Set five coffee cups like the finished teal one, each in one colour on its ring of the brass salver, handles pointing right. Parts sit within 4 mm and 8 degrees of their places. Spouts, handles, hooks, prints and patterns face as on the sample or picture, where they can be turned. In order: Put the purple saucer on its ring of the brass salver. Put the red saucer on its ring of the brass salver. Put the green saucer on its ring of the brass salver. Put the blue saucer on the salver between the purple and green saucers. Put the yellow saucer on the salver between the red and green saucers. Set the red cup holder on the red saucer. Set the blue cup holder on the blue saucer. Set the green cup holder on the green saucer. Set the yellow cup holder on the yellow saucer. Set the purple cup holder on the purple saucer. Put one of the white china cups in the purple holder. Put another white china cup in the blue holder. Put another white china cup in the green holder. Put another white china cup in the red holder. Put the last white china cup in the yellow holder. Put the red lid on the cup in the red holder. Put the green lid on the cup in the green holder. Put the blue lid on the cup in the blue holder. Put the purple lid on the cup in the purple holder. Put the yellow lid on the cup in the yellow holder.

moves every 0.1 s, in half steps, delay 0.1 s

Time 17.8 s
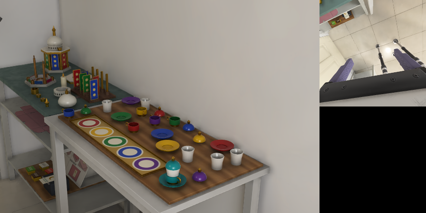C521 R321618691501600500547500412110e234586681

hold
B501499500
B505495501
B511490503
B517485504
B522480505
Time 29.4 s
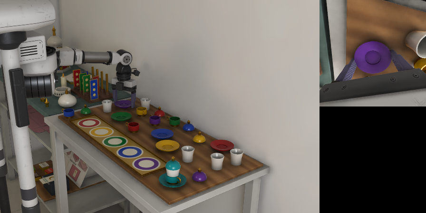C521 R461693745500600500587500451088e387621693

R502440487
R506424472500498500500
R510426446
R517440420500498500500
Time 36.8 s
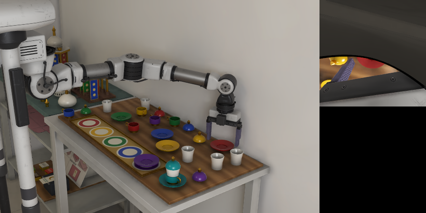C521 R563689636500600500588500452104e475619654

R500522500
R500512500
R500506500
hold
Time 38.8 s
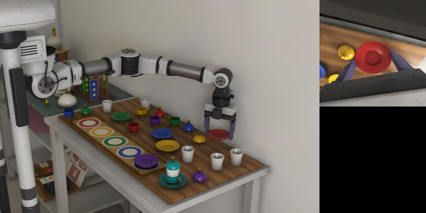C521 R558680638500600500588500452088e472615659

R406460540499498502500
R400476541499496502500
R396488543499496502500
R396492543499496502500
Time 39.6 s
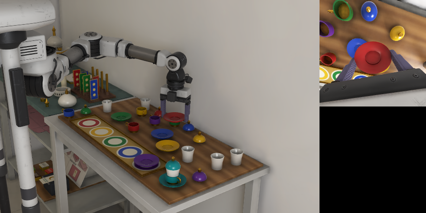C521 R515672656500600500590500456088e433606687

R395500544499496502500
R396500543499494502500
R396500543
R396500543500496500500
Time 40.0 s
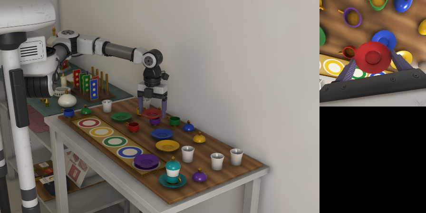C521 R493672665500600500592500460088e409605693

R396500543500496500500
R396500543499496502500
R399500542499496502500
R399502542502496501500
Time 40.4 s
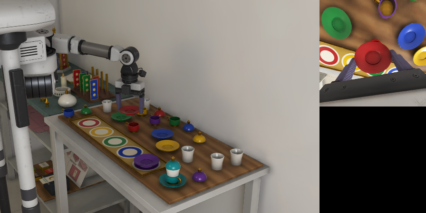C521 R470672675500600500593499462088e384605692

R399506542502496501500
R399510542499496502500
R399518542499496502500
R403526540500496500500
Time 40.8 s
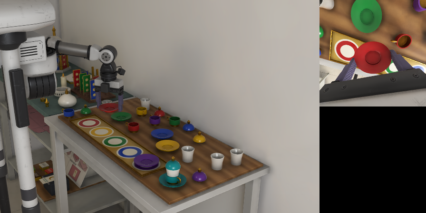C521 R448674684500600500594500465088e360605684

R411536536
R425542531500498500500
R446540522
R467532515
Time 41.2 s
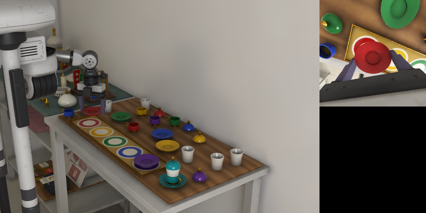C521 R430682692501600500594499467088e343608673

R484522508
R496512502
hold
hold
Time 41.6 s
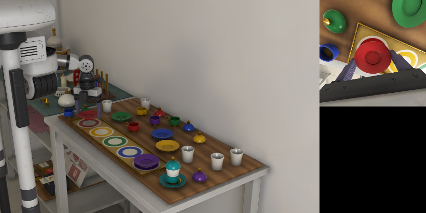C521 R427686693500600500594500467088e340611671

hold
R499512502
R499524504
R500528503e500520503
R500524500e503520502
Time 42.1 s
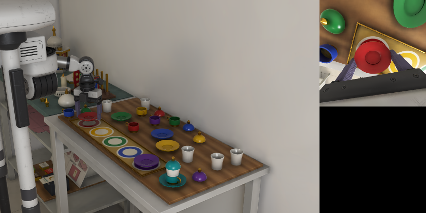C521 R427689694500600500594500467088e340612671

R500518500
R500508500500500500511
R500502500
hold
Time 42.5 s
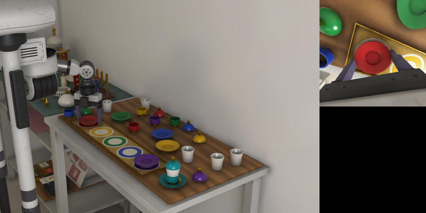C521 R427692694500600500594500467088e340615672

hold
hold
hold
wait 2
R500486500
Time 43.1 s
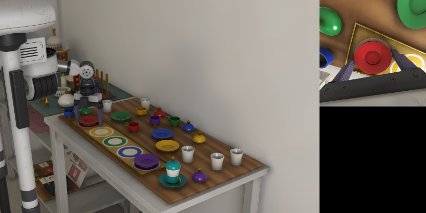C521 R427693694500600500594500467099e340615672

R502470501
R512454504
R526444509502504501505
R550450520502510501500
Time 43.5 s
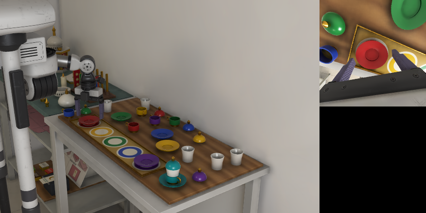C521 R428685694500600500594500467099e341612672

R573464529500516500500
R589482534500522500500
R594494535500524500500
R588502533500520500500
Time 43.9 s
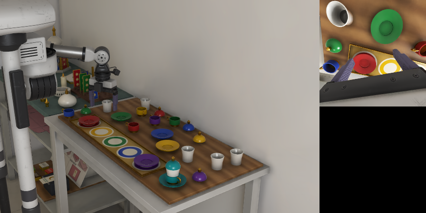C521 R445678700500600500589500454104e354608681

R576508529500516500500
R556510522501512498500
R536508515501508498500
R517504507
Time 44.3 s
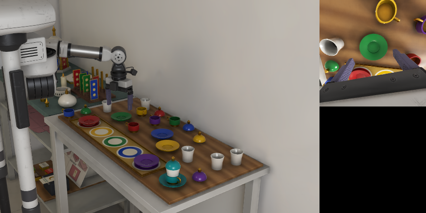C521 R460680706500600500583500445104e370610689

hold
hold
hold
hold
R500514500
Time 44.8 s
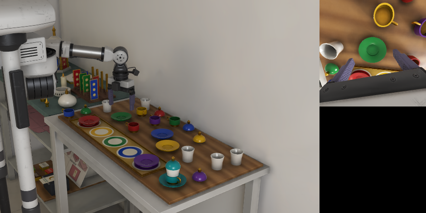C521 R461680706500600500583500444104e372611690

R500528500
R500540500
R502544501
R500540500
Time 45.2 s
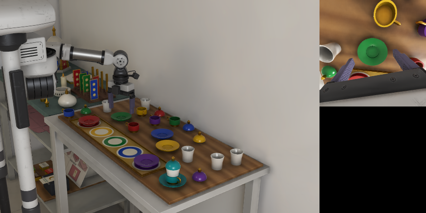C521 R461685706500600500583500444104e372613690

R500532500
R500522500
R500512500
R500506500
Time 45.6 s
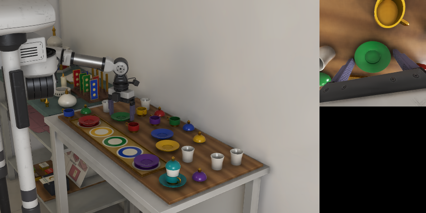C521 R461693706500600500583500444104e373617690

hold
hold
R500500500500500500481
hold
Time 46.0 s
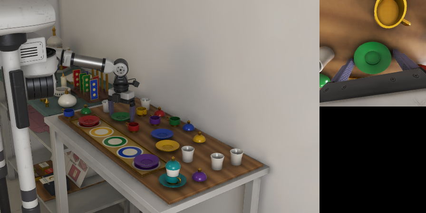C521 R461693706500600500583500444104e373617690

hold
hold
hold
hold
R498486499500500500493
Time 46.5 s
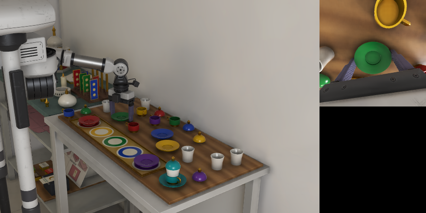C521 R461693706500600500583500444090e373617690

R499470494500500500504e494490498
R500452483e492480497
R499442467e491470496
R497446440e489470494
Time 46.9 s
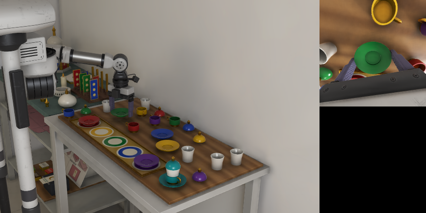C521 R461686704500600500583500444090e372615690

R496458418e489476494
R497474406
R497486400
R496494398
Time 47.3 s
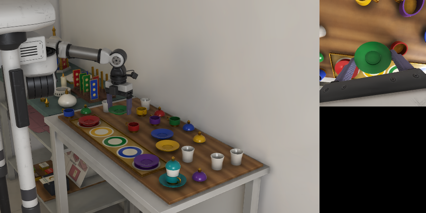C521 R460678686500600501583500444090e370609689

R496500398
R498506399
R498512402499500502500
R497520410
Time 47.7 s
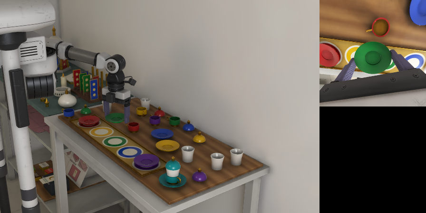C521 R459678664500600501583500444090e372608689

R497526423
R499528444
R499524464
R499516484
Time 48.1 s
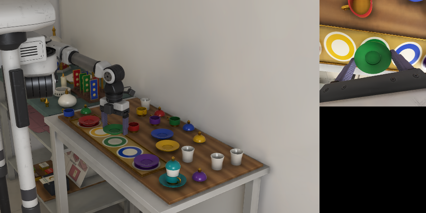C521 R459684649500600500583500444090e380610692

R500510497
hold
hold
hold
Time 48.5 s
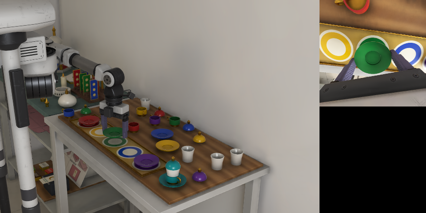C521 R459686648500600500583500444090e381611692

R502512501
R502524504e504520501
R503528502
R500526500
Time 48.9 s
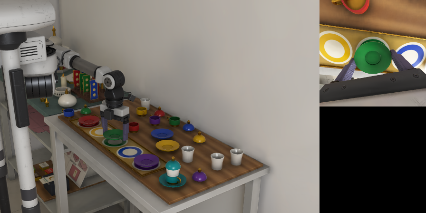C521 R459689648500600500583500444090e382613692

R500518500
R500510500500500500510
R500504500500500500508
hold
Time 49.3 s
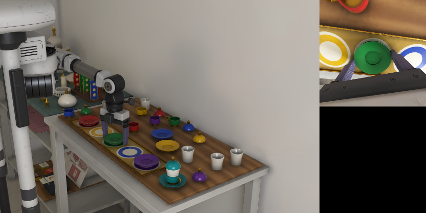C521 R459693648500600500583500444090e382615693

hold
R500500500
hold
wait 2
R500486500
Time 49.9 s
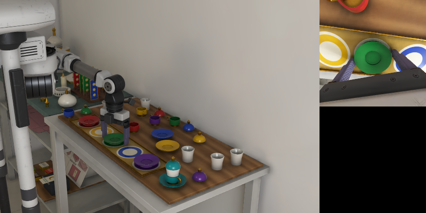C521 R459693648500600500583500444098e382616693

R502470501
R514452505
R530444510500500500506
R555450516
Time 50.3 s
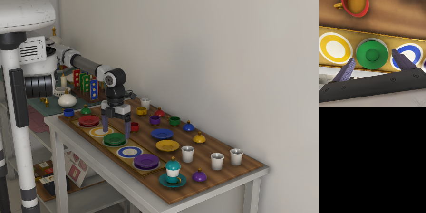C521 R461685649500600500583500444098e383612692

R579464521
R593478526
R599490528
R600498529
